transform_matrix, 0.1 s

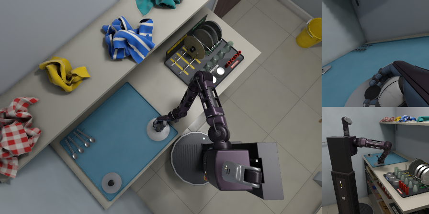R 376 -226 39, 37 78 -50, 90 -43 0, 27, tips 13 17 104, 20 55 105, 5 59 105, -8 34 51, -17 33 46. Base. Camera 360 -102 1290, -1 -21 -98, -100 1 0
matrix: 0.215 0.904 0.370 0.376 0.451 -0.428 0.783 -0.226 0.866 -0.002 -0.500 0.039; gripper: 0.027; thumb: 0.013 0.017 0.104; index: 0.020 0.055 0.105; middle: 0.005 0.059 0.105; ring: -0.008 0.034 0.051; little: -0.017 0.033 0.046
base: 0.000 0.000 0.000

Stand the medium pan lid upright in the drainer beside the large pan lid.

matrix: 0.216 0.904 0.369 0.377 0.451 -0.428 0.784 -0.225 0.866 -0.003 -0.500 0.051; gripper: 0.010; thumb: 0.014 0.031 0.101; index: 0.019 0.049 0.104; middle: 0.005 0.051 0.103; ring: -0.008 0.034 0.050
